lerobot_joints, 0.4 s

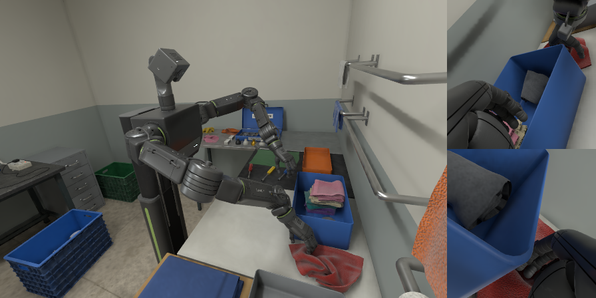R joints 83 24 -119 80 44 -51 95, 613 -122 837, 0 0 -100, 99 -17 0, 45, tips 12 11 105, 18 68 105, 3 68 106, -10 68 102, -23 70 91. L joints 106 49 -126 115 52 -31 54, 519 128 973, 8 -5 -100, -81 58 -10, 44, tips 12 -11 105, 18 -67 105, 3 -68 105, -10 -68 102, -23 -70 92. Torso joints 760. Base. Camera 618 -715 1447, -38 84 -38, 92 38 -9
{"right_j1.pos": 83.4, "right_j2.pos": 23.7, "right_j3.pos": -119.4, "right_j4.pos": 79.7, "right_j5.pos": 44.1, "right_j6.pos": -51.5, "right_j7.pos": 94.9, "right_grip.pos": 55, "right_thumb_x.pos": 12.5, "right_thumb_y.pos": 10.6, "right_thumb_z.pos": 104.5, "right_index_x.pos": 17.6, "right_index_y.pos": 67.6, "right_index_z.pos": 105.4, "right_middle_x.pos": 3.5, "right_middle_y.pos": 67.8, "right_middle_z.pos": 105.6, "right_ring_x.pos": -10.5, "right_ring_y.pos": 67.6, "right_ring_z.pos": 102.1, "right_little_x.pos": -23.0, "right_little_y.pos": 69.9, "right_little_z.pos": 91.5, "left_j1.pos": 106.3, "left_j2.pos": 48.8, "left_j3.pos": -125.6, "left_j4.pos": 115.3, "left_j5.pos": 52.2, "left_j6.pos": -31.0, "left_j7.pos": 54.2, "left_grip.pos": 54, "left_thumb_x.pos": 12.4, "left_thumb_y.pos": -11.4, "left_thumb_z.pos": 104.5, "left_index_x.pos": 17.7, "left_index_y.pos": -67.1, "left_index_z.pos": 105.0, "left_middle_x.pos": 3.0, "left_middle_y.pos": -68.1, "left_middle_z.pos": 104.8, "left_ring_x.pos": -10.3, "left_ring_y.pos": -67.9, "left_ring_z.pos": 102.0, "left_little_x.pos": -23.2, "left_little_y.pos": -69.5, "left_little_z.pos": 91.7, "t1.pos": 760.4, "forward.pos": 0.0, "left.pos": 0.0, "turn_left.pos": 0.0}

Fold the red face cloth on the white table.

{"right_j1.pos": 82.2, "right_j2.pos": 22.9, "right_j3.pos": -119.5, "right_j4.pos": 78.2, "right_j5.pos": 43.3, "right_j6.pos": -50.8, "right_j7.pos": 95.4, "right_grip.pos": 56, "right_thumb_x.pos": 12.4, "right_thumb_y.pos": 10.5, "right_thumb_z.pos": 104.4, "right_index_x.pos": 17.9, "right_index_y.pos": 68.0, "right_index_z.pos": 105.2, "right_middle_x.pos": 3.5, "right_middle_y.pos": 68.0, "right_middle_z.pos": 105.6, "right_ring_x.pos": -10.4, "right_ring_y.pos": 67.0, "right_ring_z.pos": 102.3, "right_little_x.pos": -23.1, "right_little_y.pos": 69.4, "right_little_z.pos": 91.9, "left_j1.pos": 104.0, "left_j2.pos": 49.9, "left_j3.pos": -125.3, "left_j4.pos": 118.1, "left_j5.pos": 56.2, "left_j6.pos": -28.4, "left_j7.pos": 43.5, "left_grip.pos": 55, "left_thumb_x.pos": 12.5, "left_thumb_y.pos": -10.5, "left_thumb_z.pos": 104.5, "left_index_x.pos": 17.7, "left_index_y.pos": -67.2, "left_index_z.pos": 105.0, "left_middle_x.pos": 3.1, "left_middle_y.pos": -68.1, "left_middle_z.pos": 104.7, "left_ring_x.pos": -10.3, "left_ring_y.pos": -68.5, "left_ring_z.pos": 102.0, "left_little_x.pos": -23.2, "left_little_y.pos": -70.1, "left_little_z.pos": 91.7, "t1.pos": 761.4, "forward.pos": -0.1, "left.pos": 0.0, "turn_left.pos": 0.0}
